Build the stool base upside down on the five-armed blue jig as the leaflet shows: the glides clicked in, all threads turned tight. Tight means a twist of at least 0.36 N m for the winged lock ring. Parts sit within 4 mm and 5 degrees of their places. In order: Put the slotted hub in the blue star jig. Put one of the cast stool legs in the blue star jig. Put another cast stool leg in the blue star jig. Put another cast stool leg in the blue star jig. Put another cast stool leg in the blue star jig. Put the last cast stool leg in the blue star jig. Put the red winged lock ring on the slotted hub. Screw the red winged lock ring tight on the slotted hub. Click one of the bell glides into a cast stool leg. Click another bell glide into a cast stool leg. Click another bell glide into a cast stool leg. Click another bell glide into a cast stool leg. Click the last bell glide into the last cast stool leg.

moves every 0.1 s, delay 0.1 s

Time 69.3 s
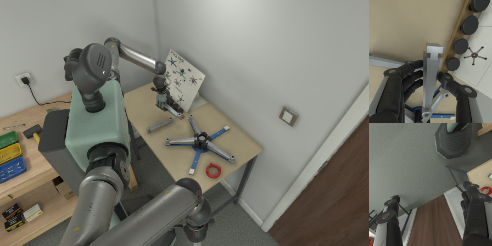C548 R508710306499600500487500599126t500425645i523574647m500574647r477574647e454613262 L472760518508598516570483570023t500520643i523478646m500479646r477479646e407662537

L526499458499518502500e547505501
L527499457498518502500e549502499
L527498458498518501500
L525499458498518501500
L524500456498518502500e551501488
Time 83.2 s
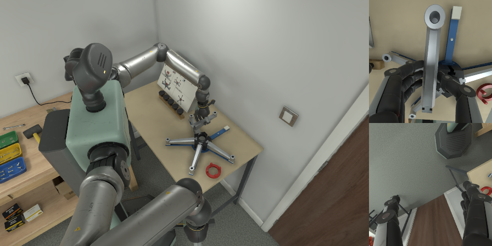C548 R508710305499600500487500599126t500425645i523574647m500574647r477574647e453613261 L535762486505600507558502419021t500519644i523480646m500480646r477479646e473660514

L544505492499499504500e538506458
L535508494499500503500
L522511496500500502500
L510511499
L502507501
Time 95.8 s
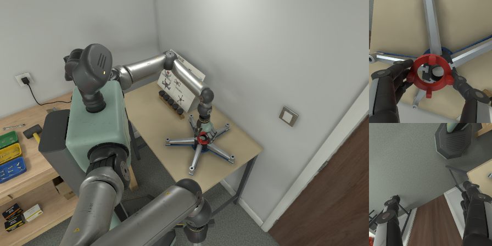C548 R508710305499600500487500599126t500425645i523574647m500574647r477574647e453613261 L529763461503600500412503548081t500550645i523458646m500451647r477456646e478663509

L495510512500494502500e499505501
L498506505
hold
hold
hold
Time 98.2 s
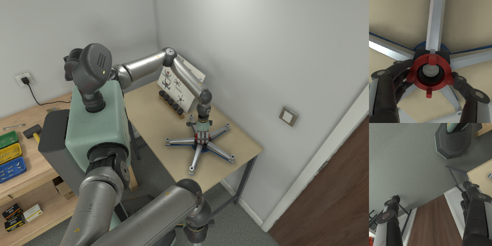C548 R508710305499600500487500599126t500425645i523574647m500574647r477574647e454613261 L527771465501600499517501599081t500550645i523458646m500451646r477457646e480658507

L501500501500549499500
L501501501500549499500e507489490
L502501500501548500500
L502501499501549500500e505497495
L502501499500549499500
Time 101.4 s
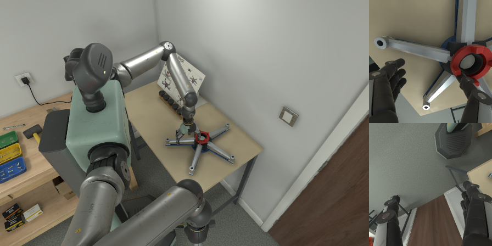C548 R508710305499600500487500599126t500425645i523574647m500574647r477574647e454613261 L504767459500600500599500517106t500564644i523440646m500440646r477440647e474653513

L503500530500487500500
L517500526500487500500t500497501
L530500516500487500500t500499500e505499496
L537500503500487500500e517500485
L537500488500487500500t500502499
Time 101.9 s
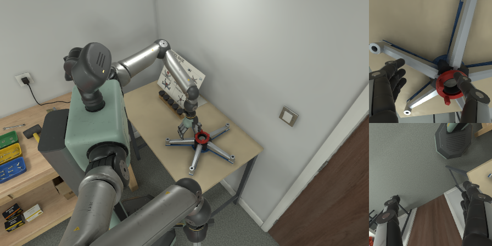C548 R508710306499600500487500599126t500425645i523574647m500574647r477574647e454613261 L514768469500600500591500541100t500558646i523440646m500440646r477440647e473654514

L532499475500487500500t500504499
L522499464500488500500
L510499459500488499500t500504499
L495499461500488499500t500503500
L481500466500488499500t500502500
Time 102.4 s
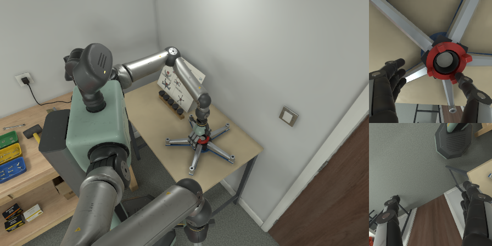C548 R508710305499600500487500599126t500425645i523574647m500574647r477574647e453613261 L523768451500600500579500562105t500563644i523440646m500440646r477440647e485657501

L472500478500488500500e502504497
L468500492500488500500t500498501e497502505
L470500507500487500500t500496501
L476500519500487500500t500495501
L489500529499487500500t500494501
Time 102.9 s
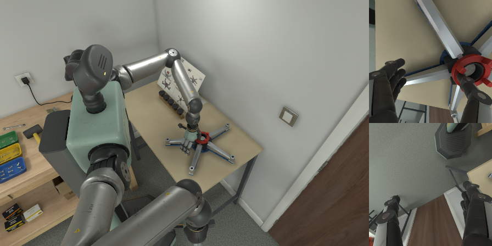C548 R508710305499600500487500599126t500425645i523574647m500574647r477574647e453613262 L510768449501600500562499579105t500563645i523440646m500440646r477440647e481659506

L503501533499487500500
L519501530500487501500
L531500522500487501500
L539500508500488500500t500502499e514500486
L541499495500488499500t500503499e521502478
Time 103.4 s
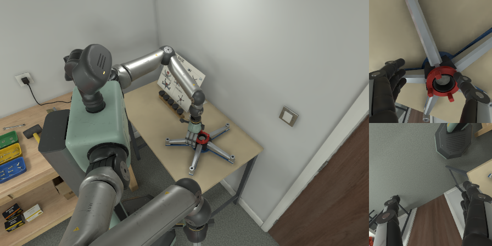C548 R508710306499600500487500599126t500425645i523574647m500574647r477574647e453613262 L521769461500600500541501591100t500558645i523440646m500440646r477440647e479660508

L537499481500487499500t500504499e525504471
L528499471500487500500
L514499465500488499500t500502500
L500499464500488499500t500501500
L487499469500488499500
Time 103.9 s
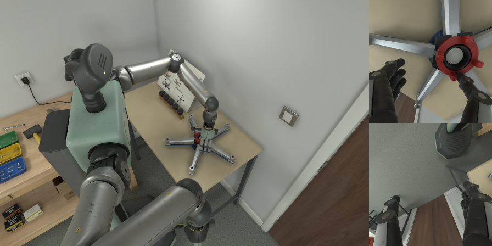C548 R508710305499600500487500599126t500425645i523574647m500574647r477574647e453613261 L533769446500600500518500598107t500565644i523440646m500440646r477440647e489663495

L477499479500488500500t500498501
L470500494500488500500t500497501
L470500508500487500500t500495501
L477501523500487500500
L487501532499487500500t500497500
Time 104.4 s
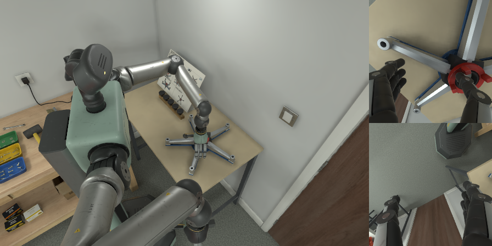C548 R508710305499600500487500599126t500425645i523574647m500574647r477574647e453613261 L521769445501600500494500600103t500561645i523440646m500440646r477440647e485665500

L502500536499487500500t500499500e485496520
L513500536500487500500t500501500
L511499527500487500500
L504500518500487500500t500503500
L507505517500487500500
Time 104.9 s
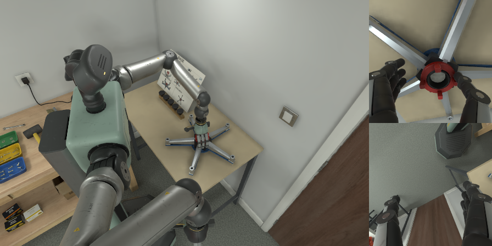C548 R508710305499600500487500599126t500425645i523574647m500574647r477574647e453613262 L524769460500600500470500595102t500560645i523440646m500440646r477440647e479665508

L513508520500489500500
L510506514500493500500
L503503505
hold
hold
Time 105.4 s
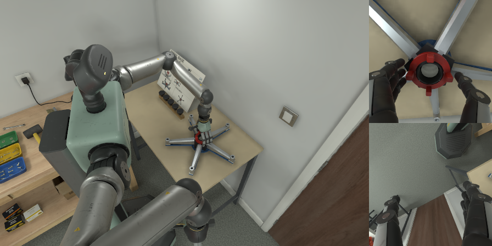C548 R508710305499600500487500599126t500425645i523574647m500574647r477574647e453613262 L528772466500600500459500591103t500561645i523440646m500440646r477440647e478666509

L498499500
hold
Lt500498499i500502500m500502500r500502500
L498500498500498500500t500495499i500506500m500506500r500505500
L498500496500497500500t500492500i500509500m500509500r500509500
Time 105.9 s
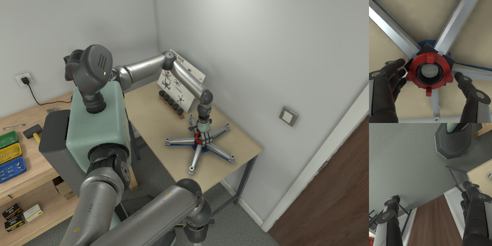C548 R508710305499600500487500599126t500425645i523574647m500574647r477574647e453613262 L528772466500600500458500591099t500559645i523442646m500442646r477442647e478666509

L498500497t500490500i500511500m500511500r500510500
Lt500491500i500511500m500511500r500511500
Lt500500501i500511500m500511500r500511500
Lt500504500i500501500m500501500r500505500
Lt500491501i500504500m500507500r500504500
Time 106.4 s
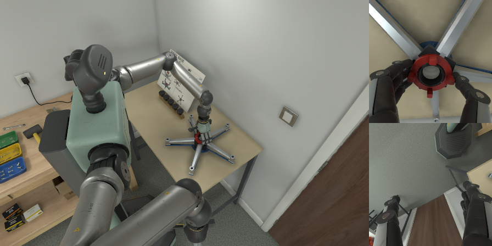C548 R508710305499600500487500599126t500425645i523574647m500574647r477574647e453613262 L527772465500600500457500590085t500556645i523456646m500452646r477456647e479667508

L499499501500503500500t500474499i500509500m500512500r500509500
L498499501500520500500t500464496i500516499m500519499r500514499
L499499500500538500500m500521499r500515499
L499499499500546500500t500463493i500519497m500527497r500521497e505489495
L499499499500548500500
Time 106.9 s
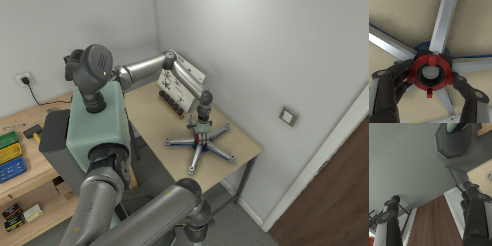C548 R508710306499600500487500599126t500425645i523574647m500574647r477574647e453613261 L527773465500600500503500600081t500551645i523459646m500452646r477457647e479664508

L499499499501549500500t500464494
L499499498501547500500e507490493
L499499498500536500500
L499499498500525499500
L499499498501520499500
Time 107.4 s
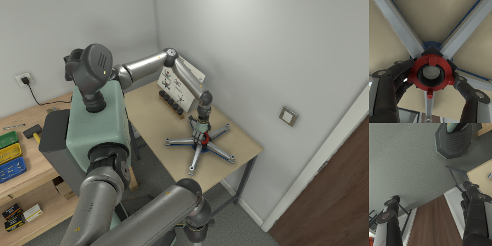C548 R508710306499600500487500599126t500425645i523574647m500574647r477574647e453613262 L527773466500600499568501573081t500552645i523459646m500453646r477458646e481660506

L499499497501518500500
L499499497500513500500
hold
hold
L499499497501503499500t500472498i500513499m500520499r500515499
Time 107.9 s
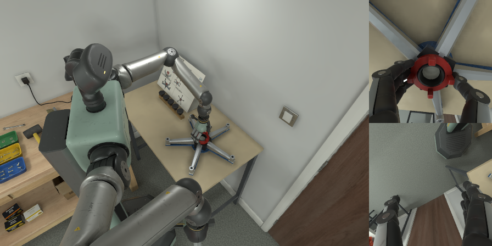C548 R508710306499600500487500599126t500425645i523574647m500574647r477574647e453613261 L527773466500600499577501563081t500552645i523460646m500453646r477458646e481659506

L499499497501502500500t500490500i500504500m500507500r500505500
Lt500501500i500499500m500499500r500499500
L499498497
L499498497500503499500i500499500m500499500r500499500
Lt500499500i500499500m500499500r500499500
